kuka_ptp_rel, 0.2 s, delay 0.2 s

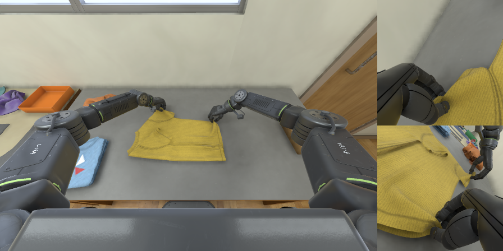R joints 70 35 -94 61 126 -53 -81, 570 -148 807, 1 7 -100, 6 100 7, 1, tips 14 36 102, 18 49 105, 3 50 104, -11 45 102, -24 47 91. L joints 68 33 -90 63 84 -32 -8, 651 164 809, 3 -2 -100, -81 59 -4, 0, tips 14 -36 102, 17 -51 105, 3 -48 104, -10 -46 103, -24 -47 92. Torso joints 725. Base. Head 0 54. Camera 128 0 1384, 58 0 -82, 0 -100 0

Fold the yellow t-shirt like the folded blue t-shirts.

R: PTP_REL {A1 0.22, A2 0.27, A3 -0.02, A4 0.52, A5 -0.13, A6 0.00, A7 0.37}
R: GRIP(0.0)
L: PTP_REL {A1 0.51, A2 0.47, A3 -0.10, A4 1.01, A5 -0.74, A6 -0.43, A7 1.34}
L: GRIP(0.0)
